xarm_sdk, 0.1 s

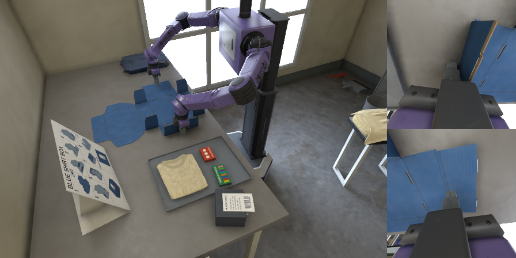R 532 -237 52, 0 2 -100, 15 -99 -2, 0. L 459 241 14, 2 -14 -99, 15 -98 14, 0. Base. Camera 593 1207 894, -15 -73 -66, -97 24 -5
right.set_servo_cartesian([532.4, -236.9, 52.4, -179.1, -0.1, 8.5])
right.set_gripper_position(0)
left.set_servo_cartesian([459.2, 241.1, 14.2, 171.8, 0.3, 8.5])
left.set_gripper_position(0)
base.move(0.0, 0.0, 0.0)

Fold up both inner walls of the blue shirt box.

right.set_servo_cartesian([543.0, -313.7, 56.3, -175.5, 0.2, 8.5])
right.set_gripper_position(45)
left.set_servo_cartesian([459.3, 237.1, 11.6, 172.0, 0.2, 8.5])
base.move(-0.1, 0.0, 0.0)
